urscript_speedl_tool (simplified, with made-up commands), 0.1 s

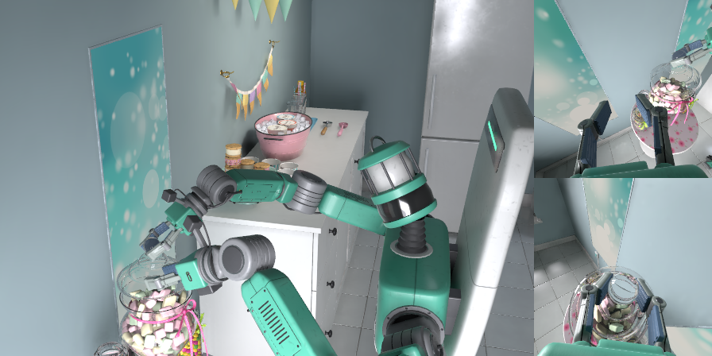R -272 676 1273, -70 58 -42, -51 0 86, 33. L -202 601 1022, -77 44 45, 51 0 86, 41. Base. Camera 1016, 0 36 93, 100 0 0

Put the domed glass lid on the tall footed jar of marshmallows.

right: speedl(in_tool([-0.033, 0.004, 0.024, 0.00, 0.00, 0.00]), a=5)
right: rq_move(255)
left: speedl(in_tool([0.000, 0.000, 0.000, 0.00, 0.00, 0.00]), a=5)
left: rq_move(166)
set_base([0.000, 0.000, 0.00])
